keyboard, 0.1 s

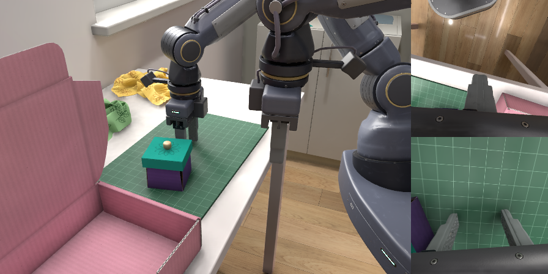R -49 434 706, 0 100 0, 31 0 95, 60. L 102 308 467, 0 100 0, -23 0 -97, 0. Base. Camera 1236, -1 51 86, 100 2 0

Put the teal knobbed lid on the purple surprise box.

R> d1 r21 w4 L> z40
